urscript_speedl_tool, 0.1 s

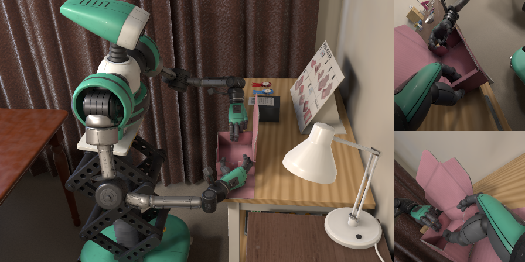R 87 936 1306, -2 7 100, 98 -18 3, 61, tips 29 14 124, 23 90 126, 10 90 126, -10 40 65, -21 40 59. L 104 959 1512, 1 100 -1, 3 1 100, 7, tips 15 -45 123, 23 -66 124, 6 -67 123, -10 -43 55, -22 -42 51. Base. Camera 1798, -3 52 85, 100 5 0

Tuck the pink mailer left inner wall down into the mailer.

speedl(in_tool([0.000, 0.000, 0.000, 0.00, 0.00, 0.00]), a=5) # right
rq_move(66) # right
set_thumb([0.000, 0.000, 0.000]) # right
set_index([0.000, 0.000, 0.000]) # right
set_middle([0.000, 0.000, 0.000]) # right
set_ring([0.000, 0.000, 0.000]) # right
set_little([0.000, 0.000, 0.000]) # right
speedl(in_tool([0.000, 0.000, 0.000, 0.00, 0.00, 0.00]), a=5) # left
rq_move(255) # left
set_thumb([0.000, 0.000, 0.000]) # left
set_index([0.000, 0.000, 0.000]) # left
set_middle([0.000, 0.000, 0.000]) # left
set_ring([0.000, 0.000, 0.000]) # left
set_little([0.000, 0.000, 0.000]) # left
set_base([0.000, 0.000, 0.00])
